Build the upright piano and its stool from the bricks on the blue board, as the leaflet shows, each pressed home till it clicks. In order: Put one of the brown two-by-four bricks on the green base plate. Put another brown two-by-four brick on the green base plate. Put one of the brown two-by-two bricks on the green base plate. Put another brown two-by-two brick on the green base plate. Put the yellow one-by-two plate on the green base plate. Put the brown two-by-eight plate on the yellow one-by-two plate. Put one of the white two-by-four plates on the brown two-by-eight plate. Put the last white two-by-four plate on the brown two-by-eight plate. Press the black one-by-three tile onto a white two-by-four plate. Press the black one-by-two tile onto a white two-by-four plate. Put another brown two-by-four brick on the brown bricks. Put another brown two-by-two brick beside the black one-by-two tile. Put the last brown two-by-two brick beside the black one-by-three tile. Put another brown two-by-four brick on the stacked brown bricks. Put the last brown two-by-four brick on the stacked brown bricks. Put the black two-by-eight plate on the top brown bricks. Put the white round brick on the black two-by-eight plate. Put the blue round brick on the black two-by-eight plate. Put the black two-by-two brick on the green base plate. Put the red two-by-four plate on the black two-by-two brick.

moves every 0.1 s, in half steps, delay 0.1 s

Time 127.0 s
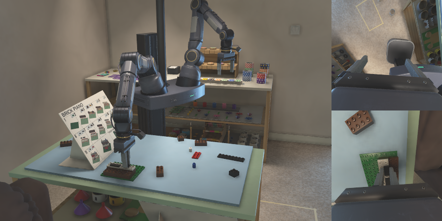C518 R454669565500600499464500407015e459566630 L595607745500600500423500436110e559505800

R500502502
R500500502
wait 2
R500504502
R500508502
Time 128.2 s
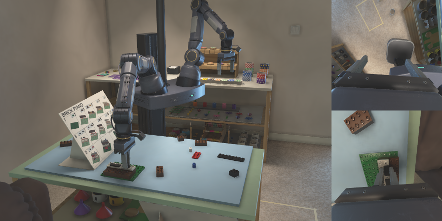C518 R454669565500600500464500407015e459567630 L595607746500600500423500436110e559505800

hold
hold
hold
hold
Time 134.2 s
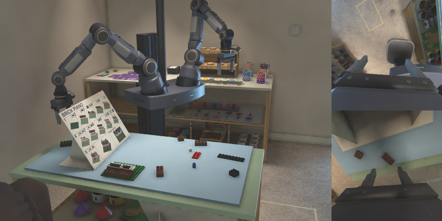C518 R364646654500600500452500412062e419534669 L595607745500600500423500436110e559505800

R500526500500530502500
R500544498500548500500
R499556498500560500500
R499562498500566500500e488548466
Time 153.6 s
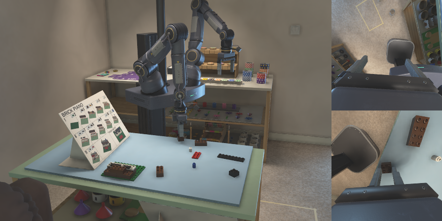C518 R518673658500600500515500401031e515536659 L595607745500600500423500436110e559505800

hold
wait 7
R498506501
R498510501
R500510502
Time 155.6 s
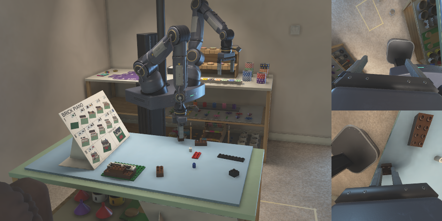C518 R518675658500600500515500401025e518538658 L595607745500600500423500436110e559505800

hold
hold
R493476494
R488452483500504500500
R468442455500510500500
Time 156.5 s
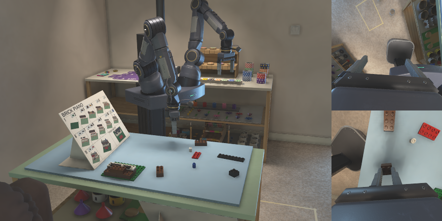C518 R507662640500600500505500400025e489528651 L595607745500600500423500436110e559505800

R431486394500514500500
R433488397498514500500
R433486397498516500500
R433486395500516500500
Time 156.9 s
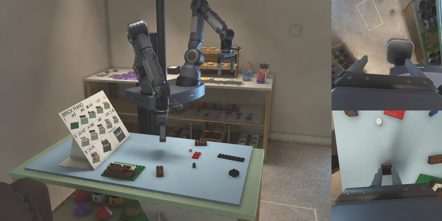C518 R493658617500600500494500400025e469531647 L595607745500600500423500436110e559505800

R433486395500516500500
R432486392498516500500
R433486395498514501500
R433486395500514502500
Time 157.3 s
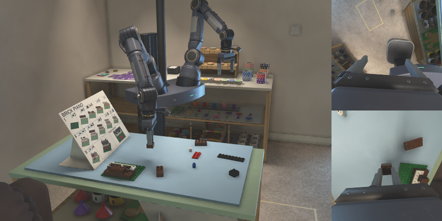C518 R480656596500600501483501401025e459538643 L595607745500600500423500436110e559505800

R431488394500516500500
R433494395498516500500
R435500397498514501500
R445514412498512501500
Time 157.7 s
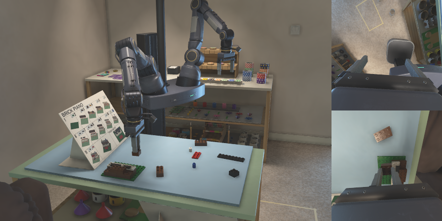C518 R464654571500600501471501404025e455551636 L595607745500600500423500436110e559505800

R457528432498512500500
R477536461
R491532485498502501500
R499516498
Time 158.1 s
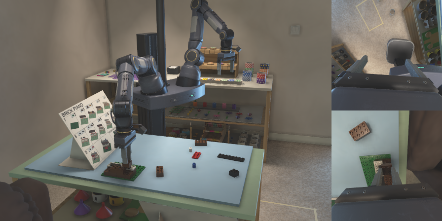C518 R456661558500600501465501406025e455570630 L595607745500600500423500436110e559505800

R500502500
hold
hold
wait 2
R501496504
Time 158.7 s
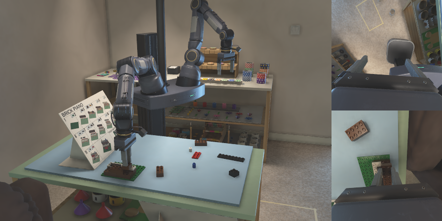C518 R456662558500600500465500406025e456572630 L595607745500600500423500436110e559505800

hold
R501496502
hold
hold
hold
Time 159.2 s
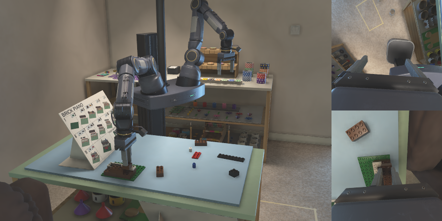C518 R456662558500600500465500406025e456571630 L595607745500600500423500436110e559505800

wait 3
R501504502
R503510503
R501518502
R501520502
R500518502
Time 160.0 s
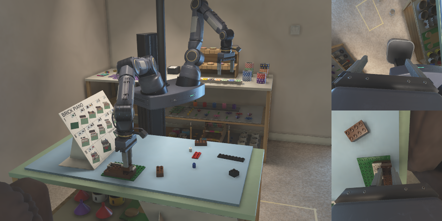C518 R457665558500600501465500406025e456573629 L595607745500600500423500436110e559505800

R500512502
R499506504
R499502506
R499502506
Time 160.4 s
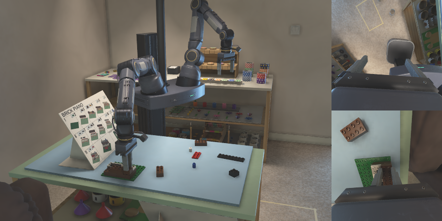C518 R457668558500600500465500406025e456575629 L595607745500600500423500436110e559505800

hold
hold
R500508502
R500514502
R500518502
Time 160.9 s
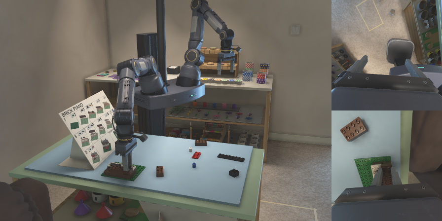C518 R456668559500600500465500406025e456576629 L595607745500600500423500436110e559505800

R500518502
hold
hold
R501506502500500500510
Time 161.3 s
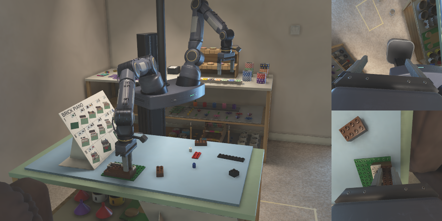C518 R456669559500600500465500406025e456577629 L595607746500600500423500436110e560505800

R501500502500500500506
R501498502
hold
hold
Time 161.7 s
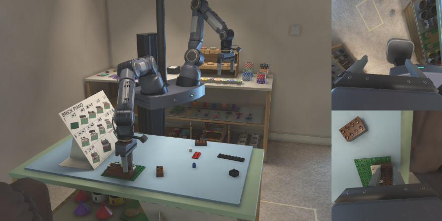C518 R456669559500600501465500406035e456576629 L595607745500600500423500436110e559505800

R500496502
hold
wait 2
R494474509500502500500
R485448519500504500500
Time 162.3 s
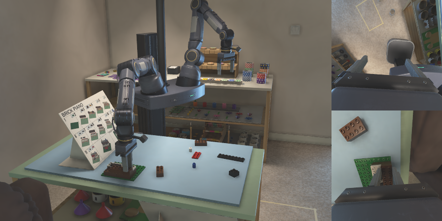C518 R456669559500600500465500406031e456576629 L595607745500600500423500436110e559505800

R466428539498508500500
R446420561498510500500
R433416572500512500500
R432422576502514500500
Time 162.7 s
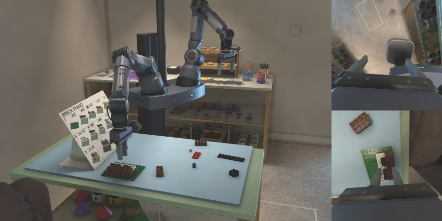C518 R451658564500600500461500408031e449558635 L595607745500600500423500436110e559505800

R427424577502514500500
R427424577500514500500
R429424577500512498500
R427424579502512500500
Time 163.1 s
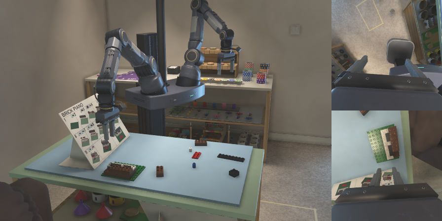C518 R436641580499600500452499412031e442538648 L595607745500600500423500436110e559505800

R427424579502514500500
R429426577500514500500
R427426577500514500500
R427428579502514500500
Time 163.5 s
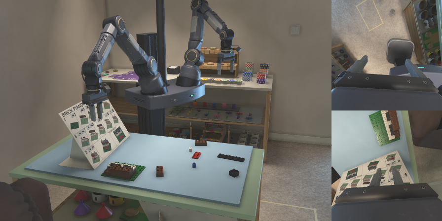C518 R418623598500600499442499418031e438524663 L595607745500600500423500436110e560505800

R425432580502512500500
R423440580500512498500
R419452585500514498500
R417462587500514500500
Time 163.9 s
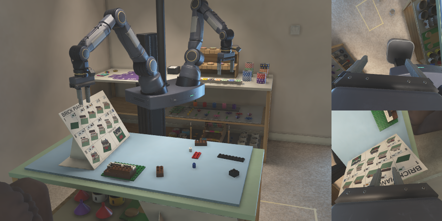C518 R402609615500600500434500424031e439516676 L595607745500600500423500436110e559505800

R412474588500512500500
R410488589500512500500
R416506590502514500500
R423524596501514502500
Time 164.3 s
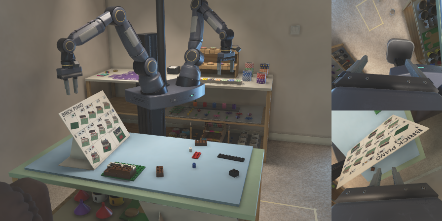C518 R383603634501600499427500431031e438514681 L595607745500600500423500436110e559505800

R441548597500514502500
R460568595500514500500e471512509
R484584589500514500500
R503592579500512500500
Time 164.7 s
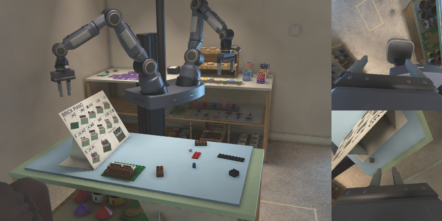C518 R370613655500600500420500439031e432516682 L595607745500600500423500436110e559505800

R519600573500512500500
R527604566501514502500
R532606562501514502500
R538604553500512500500
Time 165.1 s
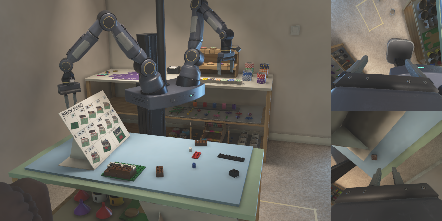C518 R372635671500600500415500448031e426520682 L595607745500600500423500436110e559505800

R547604536500512500500
R552602521500514500500
R549596510500512500500
R538580503500508500500
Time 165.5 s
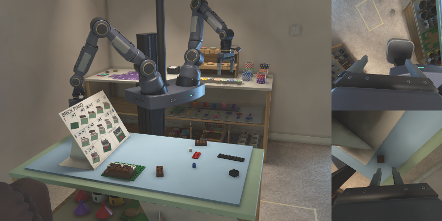C518 R382658679500600500410500456031e416529681 L595607745500600500423500436110e559505800

R521558499500504500500
R508540500
R502520500
hold
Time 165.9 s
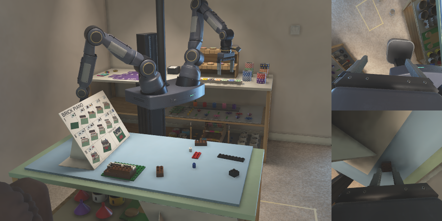C518 R387672679500600500408500460031e409538679 L595607745500600500423500436110e559505800

hold
hold
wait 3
R502500499
hold
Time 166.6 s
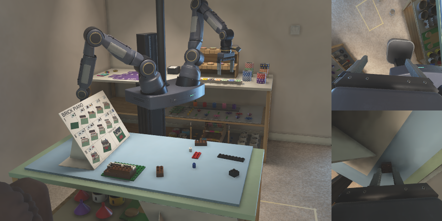C518 R387673679500600500408500460031e409539679 L595607745500600500423500436110e559505800

hold
R500498502
hold
hold
R502498500500502502500
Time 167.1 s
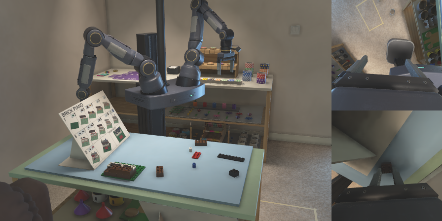C518 R387673679500600500408500460031e409539679 L595607745500600500423500436110e559505800

hold
R500498500500500500500
hold
hold
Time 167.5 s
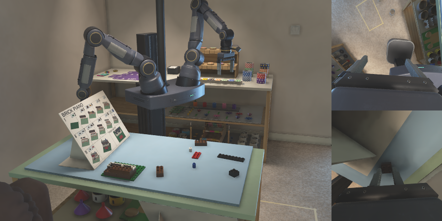C518 R387673679500600500408500460031e409539679 L595607745500600500423500436110e559505800

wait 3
R501506502
R501510502500502500500
R501510502
R502508500
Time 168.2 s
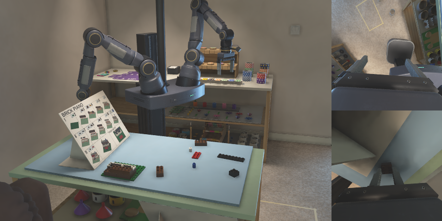C518 R387674679500600500408500461031e408540679 L595607745500600500423500436110e559505800

hold
R500502500
R500500500500500500483
hold
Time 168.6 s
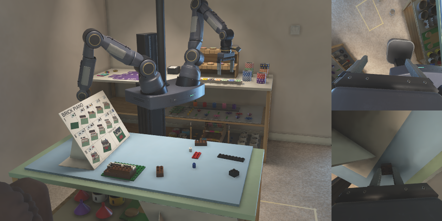C518 R387675679500600500408500461031e407541679 L595607745500600500423500436110e559505800

hold
hold
hold
hold
hold
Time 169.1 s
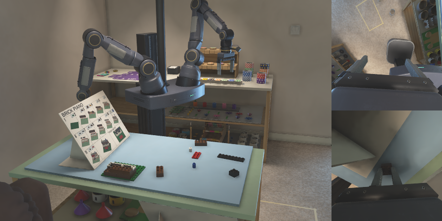C518 R387675679500600500408500461025e407541679 L595607745500600500423500436110e559505800

hold
R501474504500498500500
R501446511
R502414525500494500500
R503394540500490500500
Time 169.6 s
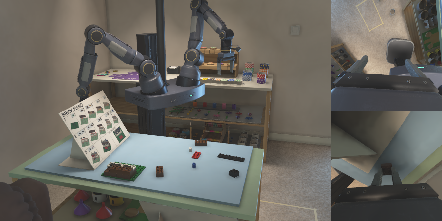C518 R387668681500600500408500460025e410536680 L595607745500600500423500436110e559505800

R501386554500490500500
R503388563500490500500e576428527
R502390566500490498500e579440513
R502392566500490498500e578450511
